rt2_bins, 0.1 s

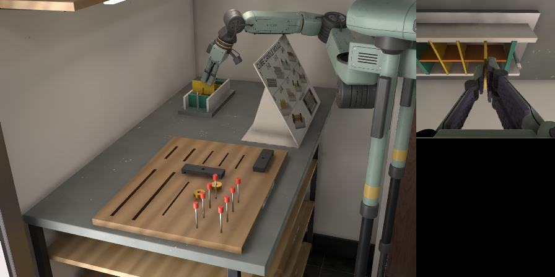R 800 -20 114, 41 12 -90, -25 97 1, 3. Base. Camera -240 1420 690, 53 -73 -42, -82 -58 -3

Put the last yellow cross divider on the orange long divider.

0 128 128 126 128 128 128 255 128 128 128
